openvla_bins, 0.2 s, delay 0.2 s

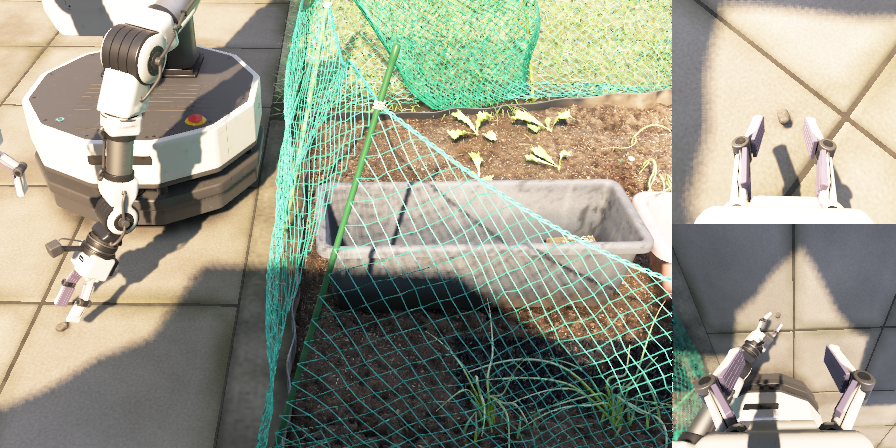R -578 -51 1290, -1 81 59, -100 -1 1, 96. L -534 167 1539, -49 86 16, -61 -47 64, 50. Camera 1081, 1 -81 -58

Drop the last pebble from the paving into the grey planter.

128 128 128 128 128 128 255 124 135 129 128 128 128 134
